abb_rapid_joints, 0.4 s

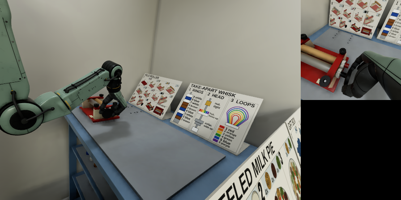R joints -7 3 118 14 -99 25, 500 143 76, -30 38 -88, 94 -4 -34, 35, tips 22 19 149, 22 92 150, 8 54 76, -14 52 68. Torso joints 741. Base. Camera 123 -541 370, 68 69 -25, 73 -68 13
MoveAbsJ [-6.7,3.1,117.6,13.8,-99.0,24.5], vmax, fine, tool0;
g_MoveTo 35.0;
Set_thumb [22.1,19.0,148.9];
Set_index [22.1,91.8,150.0];
Set_middle [8.0,54.4,76.1];
Set_ring [-13.5,52.1,67.5];
Set_torso [741.0];
Set_base [0.0,0.0,0.0];

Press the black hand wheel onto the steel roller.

MoveAbsJ [-3.8,3.4,119.1,15.0,-101.3,22.6], vmax, fine, tool0;
g_MoveTo 48.7;
Set_thumb [19.6,10.4,148.9];
Set_index [20.1,102.4,150.2];
Set_middle [8.0,54.5,83.2];
Set_ring [-13.6,51.2,73.7];
